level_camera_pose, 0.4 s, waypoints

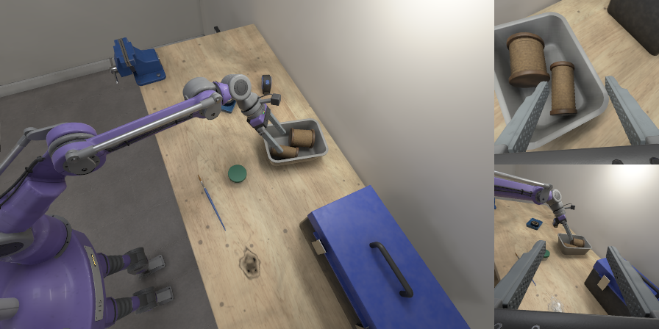R -69 400 -113, 31 15 94, 93 -28 -26, 80. L 136 671 408, 63 72 -27, -20 -19 -96, 74. Camera 797, 3 90 43, 100 -3 0
R483600222531515594593472474080 L534668352563572473480481404074

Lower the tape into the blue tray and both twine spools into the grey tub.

L523659347564572473481481404080
